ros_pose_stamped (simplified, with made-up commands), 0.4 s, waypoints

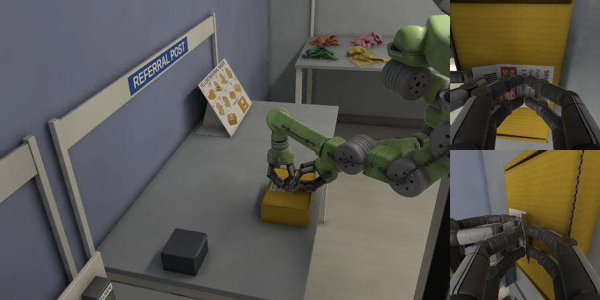R 394 -209 906, 79 -21 -57, -56 14 -82, 0, tips 18 -7 146, 18 8 146, -18 9 147, -18 -6 146. L 453 -225 894, -6 1 -100, 97 -24 -6, 1, tips 19 8 145, 18 -9 146, -18 -9 146, -18 8 146. Base. Camera 566 1065 1763, 6 -87 -49, -100 -4 -6
right_pose: {position: {x: 0.3942, y: -0.2090, z: 0.9061}, orientation: {x: -0.543, y: 0.701, z: -0.367, w: 0.280}}
right_gripper: {position: 0.0000}
right_thumb: {thumb_x: 0.0179, thumb_y: -0.0074, thumb_z: 0.1463}
right_index: {index_x: 0.0184, index_y: 0.0079, index_z: 0.1464}
right_middle: {middle_x: -0.0184, middle_y: 0.0095, middle_z: 0.1472}
right_ring: {ring_x: -0.0184, ring_y: -0.0055, ring_z: 0.1462}
left_pose: {position: {x: 0.4526, y: -0.2249, z: 0.8942}, orientation: {x: -0.786, y: -0.617, z: 0.019, w: 0.022}}
left_gripper: {position: 0.0014}
left_thumb: {thumb_x: 0.0185, thumb_y: 0.0080, thumb_z: 0.1453}
left_index: {index_x: 0.0184, index_y: -0.0094, index_z: 0.1461}
left_middle: {middle_x: -0.0184, middle_y: -0.0093, middle_z: 0.1462}
left_ring: {ring_x: -0.0184, ring_y: 0.0080, ring_z: 0.1457}
base: {forward: 0.0000, left: 0.0000, turn_left: 0.000}

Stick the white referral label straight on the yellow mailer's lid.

right_pose: {position: {x: 0.3935, y: -0.2085, z: 0.9097}, orientation: {x: -0.543, y: 0.701, z: -0.366, w: 0.281}}
right_gripper: {position: 0.0125}
right_thumb: {thumb_x: 0.0179, thumb_y: -0.0138, thumb_z: 0.1463}
right_index: {index_x: 0.0184, index_y: 0.0148, index_z: 0.1462}
right_middle: {middle_x: -0.0184, middle_y: 0.0160, middle_z: 0.1462}
right_ring: {ring_x: -0.0184, ring_y: -0.0168, ring_z: 0.1466}
left_pose: {position: {x: 0.4502, y: -0.2227, z: 0.8808}, orientation: {x: -0.786, y: -0.617, z: 0.021, w: 0.027}}
left_gripper: {position: 0.0042}
left_thumb: {thumb_x: 0.0185, thumb_y: 0.0110, thumb_z: 0.1473}
left_index: {index_x: 0.0184, index_y: -0.0095, index_z: 0.1468}
left_middle: {middle_x: -0.0184, middle_y: -0.0102, middle_z: 0.1472}
left_ring: {ring_x: -0.0184, ring_y: 0.0110, ring_z: 0.1477}
base: {forward: 0.0001, left: 0.0001, turn_left: 0.000}
